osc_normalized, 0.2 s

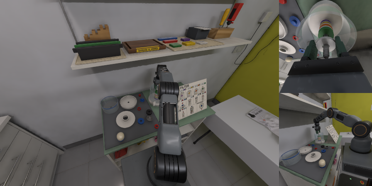R 610 -263 182, -1 0 -100, -1 -100 0, 53. Base. Camera 18 138 744, 69 -25 -68, -33 -94 0

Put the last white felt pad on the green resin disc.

[-0.002, 0.001, -0.088, 0.000, 0.000, 0.000, 0.03, 0.000, 0.000, 0.000]
